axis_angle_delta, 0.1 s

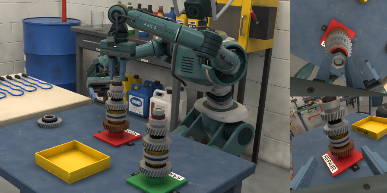R 511 134 915, 10 96 -26, 100 -10 0, 90. L 526 253 1025, 0 -1 -100, 62 -78 1, 26. Base. Camera 1039 1483 1362, -43 -85 -29, -90 44 4

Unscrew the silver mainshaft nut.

right position: 0.0 0.0 0.0
left position: 0.1 -0.1 0.0; rotation: -0.01 0.02 1.00 28.6; gripper: 0.0
base: 0.0 0.0 0.0
